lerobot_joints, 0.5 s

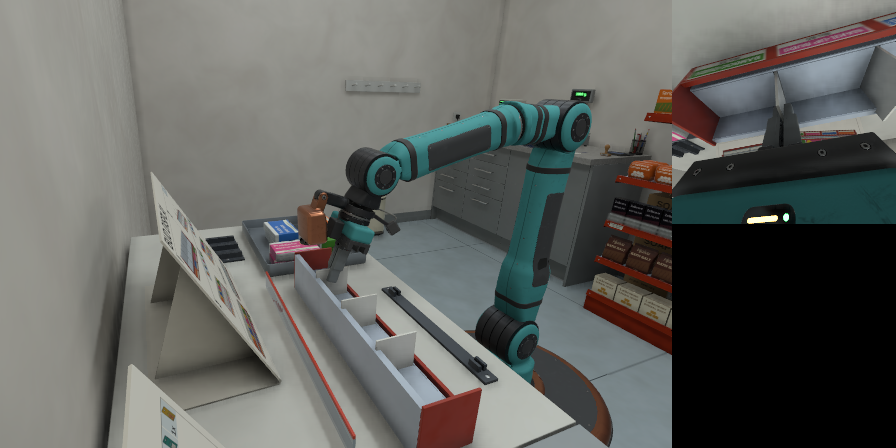R joints 16 -8 111 -2 56 6, 620 -167 85, 33 -13 -93, 36 93 0, 2. Base. Camera 1144 365 455, -67 -67 -33, -72 70 3
{"j1.pos": 16.0, "j2.pos": -8.3, "j3.pos": 111.3, "j4.pos": -2.1, "j5.pos": 56.2, "j6.pos": 5.9, "grip.pos": 2, "forward.pos": 0.0, "left.pos": 0.0, "turn_left.pos": 0.0}

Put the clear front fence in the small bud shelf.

{"j1.pos": 16.0, "j2.pos": -8.5, "j3.pos": 110.7, "j4.pos": -2.0, "j5.pos": 56.9, "j6.pos": 5.8, "grip.pos": 24, "forward.pos": 0.0, "left.pos": 0.3, "turn_left.pos": 0.0}
